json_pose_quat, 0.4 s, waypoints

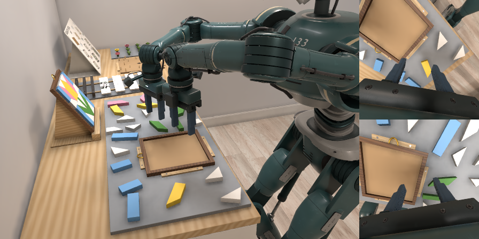R 495 -190 127, 2 1 -100, 44 -90 0, 63. L 443 32 182, 0 0 -100, -49 87 0, 60. Base. Camera 604 845 645, -16 -87 -47, -98 21 -6
{"right": {"position": [0.495, -0.190, 0.127], "rotation": [0.002, -0.974, -0.228, -0.009], "gripper": 0.063}, "left": {"position": [0.443, 0.032, 0.182], "rotation": [0.001, -0.251, 0.968, 0.001], "gripper": 0.060}, "base": [0.000, 0.000, 0.000]}

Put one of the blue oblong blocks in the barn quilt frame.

{"right": {"position": [0.597, -0.093, 0.081], "rotation": [0.004, -0.988, -0.155, -0.025], "gripper": 0.043}, "left": {"position": [0.461, 0.083, 0.095], "rotation": [0.003, -0.413, 0.911, -0.002], "gripper": 0.044}}
